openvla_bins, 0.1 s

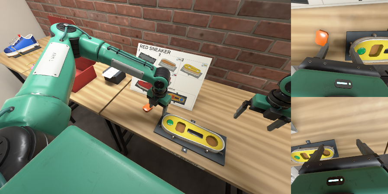R 443 101 489, 0 68 73, 88 35 -33, 110. L 63 66 633, 0 68 73, 77 46 -43, 71. Base. Camera 570, 0 -68 -73

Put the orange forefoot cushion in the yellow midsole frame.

128 128 128 128 128 128 255 117 121 137 128 133 133 177 128 128 128
